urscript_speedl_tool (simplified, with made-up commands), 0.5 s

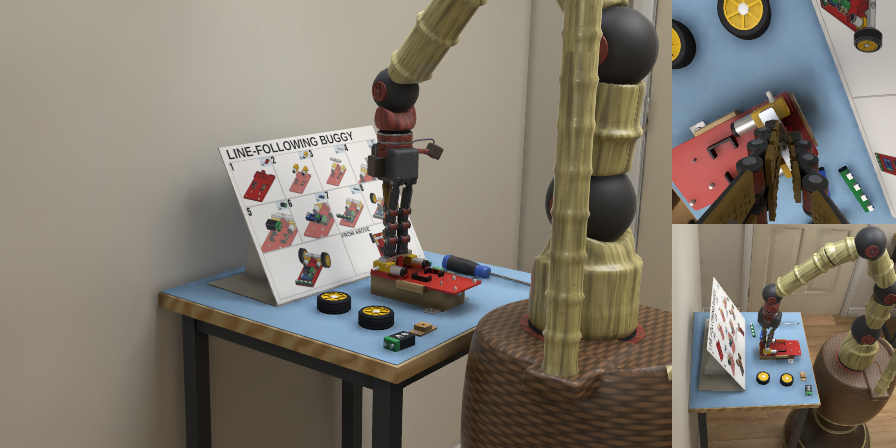R 107 440 1645, 1 100 -1, -42 1 91, 8. Camera 534, 0 24 97, 100 -1 0

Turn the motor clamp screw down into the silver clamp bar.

speedl(in_tool([-0.006, 0.011, 0.000, 0.00, 0.00, 2.24]), a=5)
rq_move(241)
